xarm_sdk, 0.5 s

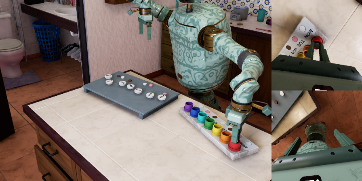R 354 -97 224, 0 0 -100, 0 -100 0, 110. L 341 768 71, 0 0 -100, 84 55 0, 18. Base. Camera 974 1478 701, -30 -84 -44, -94 34 -1
right.set_servo_cartesian([354.5, -96.6, 224.4, 180.0, 0.1, 0.0])
right.set_gripper_position(850)
left.set_servo_cartesian([341.4, 768.4, 70.8, -180.0, -0.1, 123.2])
left.set_gripper_position(135)
base.move(0.0, 0.0, 0.0)

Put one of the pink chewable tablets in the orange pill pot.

right.set_servo_cartesian([354.4, -96.7, 224.4, 180.0, 0.1, 0.0])
left.set_servo_cartesian([341.9, 768.6, 70.2, -180.0, -0.1, 123.2])
left.set_gripper_position(182)
base.move(-0.1, 0.2, 0.0)
